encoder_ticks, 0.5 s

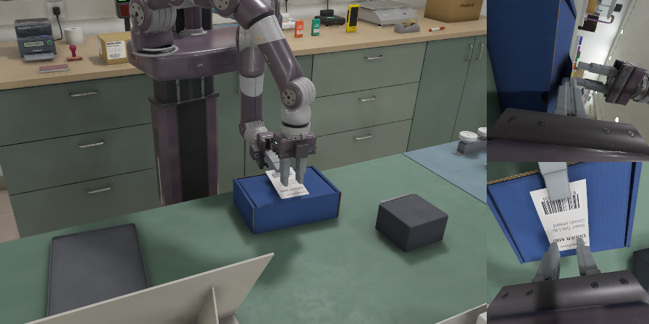R joints -15 62 17 63 0 38 30, 542 -61 118, 0 0 -100, 26 96 0, 31. L joints -42 67 60 61 27 -89 -86, 460 -35 97, 95 -26 -15, 14 -4 99, 0. Torso joints 821. Base. Camera 1299 -728 689, -73 50 -46, 56 83 1
1878,2750,2246,2764,2046,2479,2394,31,1570,2806,2734,2744,2350,1035,1065,0,821,0,0,2048

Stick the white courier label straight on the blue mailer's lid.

1879,2808,2246,2725,2048,2457,2392,31,1570,2804,2734,2746,2349,1036,1065,0,821,0,0,2048
